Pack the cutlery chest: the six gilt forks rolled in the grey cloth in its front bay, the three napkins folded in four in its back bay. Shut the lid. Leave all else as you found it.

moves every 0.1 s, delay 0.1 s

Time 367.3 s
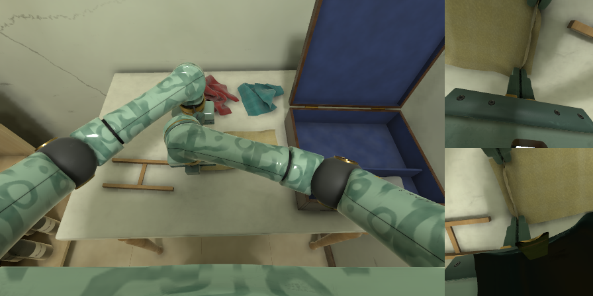C558 R484639319499597524600500505002e553591286 L482641345500600501400500496002e434584292 E500558

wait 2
R500500500500500500528 L500499500500500500528
L499499500
R499499499
hold
R499499500
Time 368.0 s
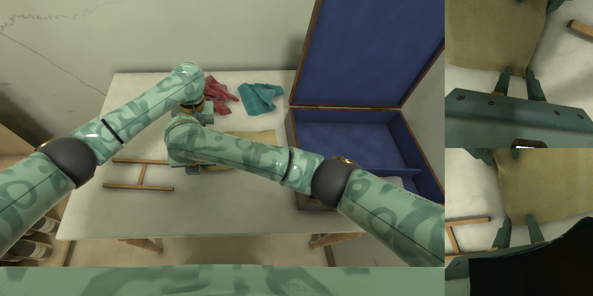C558 R484639319499597524600500505030e553591285 L482640346500600500400500496030e433584292 E500558

R499497500 L499497499
R500489500 L499489499
R501481499500500500515 L501481500500500500515
R508485500 L509485501499499500500
R516493501499499500500 L517492503498499500500
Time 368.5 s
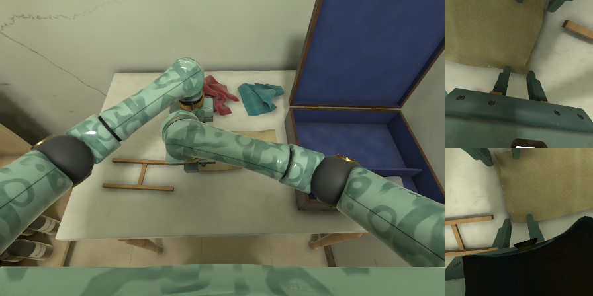C558 R484635319499597524600500505032e553590286 L481636345500600501400500496045e432583292 E500558

R520497501 L521497503497499500500
R521497501499499500511 L522498503497499500511
R522499501499501500500 L525499502498501500500
R525501501499504500500 L530500502498503500500
R528502502499505500500 L532500502498505500500
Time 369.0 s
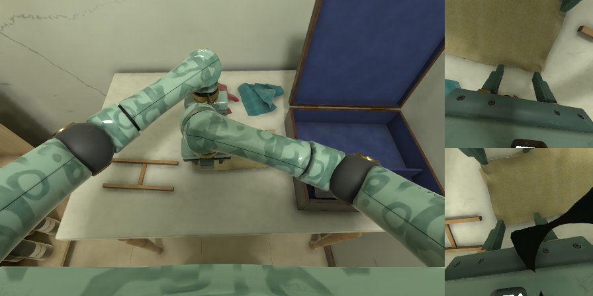C558 R494633320498597523600500505056e563591287 L492634347500600496400499495056e444579296 E500558

R528502502499505500500 L532501501499505500500
R527502502499504500500 L531501501499504499500
R525502501499504499500 L529501501498504499500
R516501500 L518500501499503500500
L506499500
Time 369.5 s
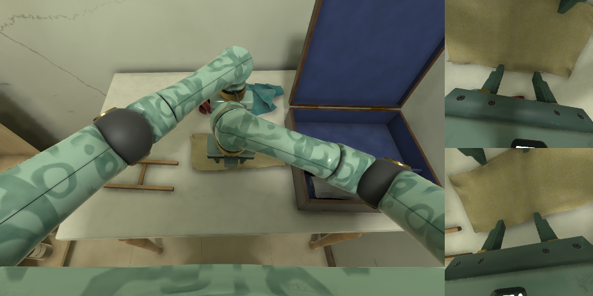C558 R508634321500598521600500497056e575591285 L509635348500600491400500503056e464570297 E500558

hold
L499500500
R500499500
hold
hold
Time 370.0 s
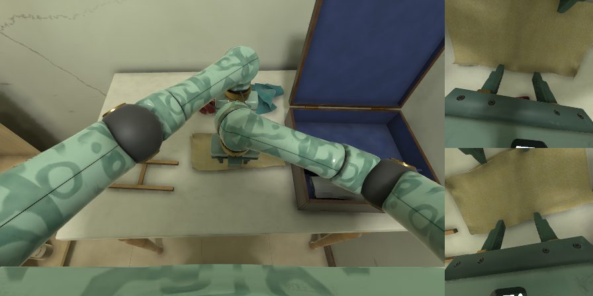C558 R510634321501598521600500496056e576591284 L511635348499600492400500504056e467569297 E500558

hold
hold
hold
L499499500
hold
hold
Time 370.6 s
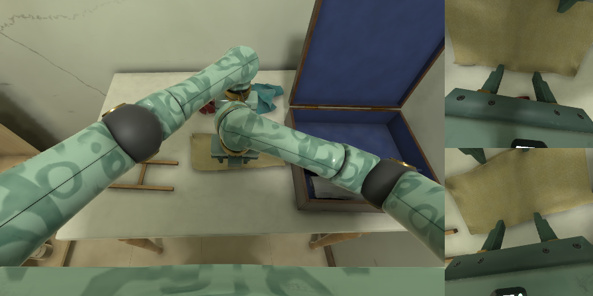C558 R510634321501598521600500496056e576591285 L511635348499600492400500504056e467569297 E500558

L500500499
R501502500 L500503499500499500500
R502507499500498500500 L499507499501497500500
R503511498501496500500 L499511500502496500500
R503512498501495500500 L498512500502495500500
R503511498501495501500 L499512500501495500500
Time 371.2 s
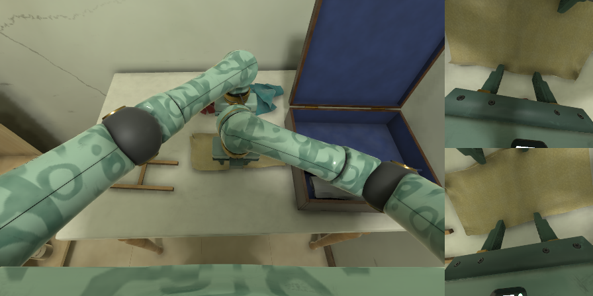C558 R510637321500598521600500499056e577592283 L510638348500600493400500501056e466571296 E500558

R504511499501495501500 L498512500502496500500
R503509499501496500500 L499509500502497500500
hold
R500501499
hold
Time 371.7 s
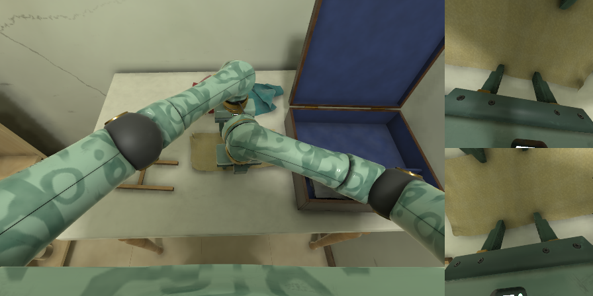C558 R512641321498597523600500507056e580593281 L510643348500600496400500494056e466572295 E500558

hold
R500501500500500500496 L499501499499500500496
L499501500
R500501500499500500496 L500501500500499500496
L500501500500500500496
R500501500500500500496 L499501500500500500496
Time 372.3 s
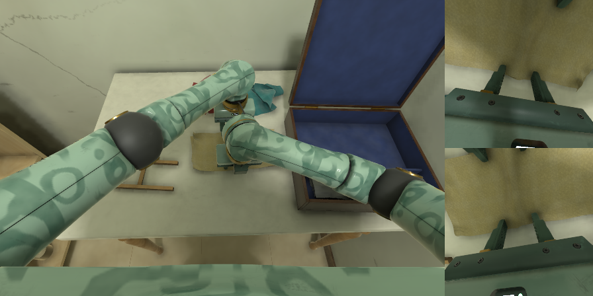C558 R512641321498597523600500507049e580593281 L510643348501600495400500494050e466572295 E500558

L499501499500500501496
hold
hold
R500501499500501500496 L500502499500500500496
hold
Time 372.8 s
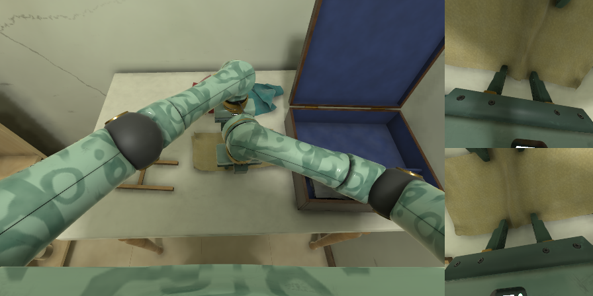C558 R512641321498597523600500507045e580593281 L510643348500600495400500494044e466572295 E500558

R500501499500500500496 L499501498499500500496
R500501500 L499501499
R500501500500500500496 L499501500500500500496
R500501499 L499501499
R500501499499500500496 L499501499500500500496
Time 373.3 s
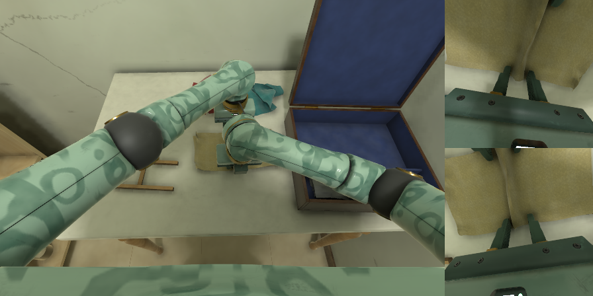C558 R512641321498597523600500506033e580593281 L510643348501600495400500494032e466572295 E500558

R500501500
R500501500500500500496 L500501500499500500496
hold
R500501500500500500496 L500501500500500501496
hold
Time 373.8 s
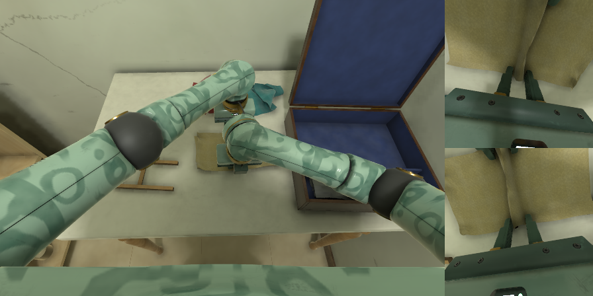C558 R512641321498597523600500506026e580593281 L510643348501600495400500494025e466572295 E500558

R500501499500500500496 L499501499500500500496
hold
R499501499500500500496 L499501499500500500496
hold
R500501500500500500496 L500501499500500500497
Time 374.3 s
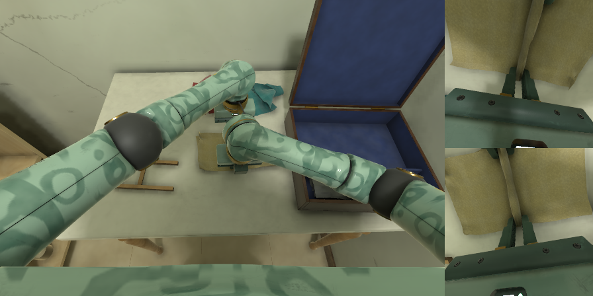C558 R512641321498597523600500507014e580594281 L510643348500600495400500494013e466573295 E500558

hold
R500501500499500500497 L499502500499500500497
hold
R500501499500501500497
hold
